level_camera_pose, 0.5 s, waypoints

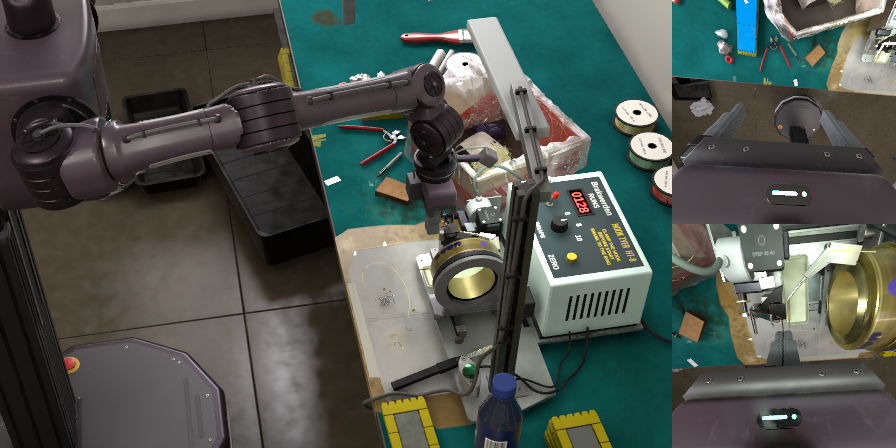R 136 1327 1365, 0 100 0, 17 0 -98, 1. L -10 1080 1685, 0 100 0, 16 0 -99, 110. Camera 1454, -1 70 72, 100 2 0
R534832591500600500517500402001 L498770671500600500516500401110

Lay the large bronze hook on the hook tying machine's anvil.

R537833591500600500517500402000 L497770671
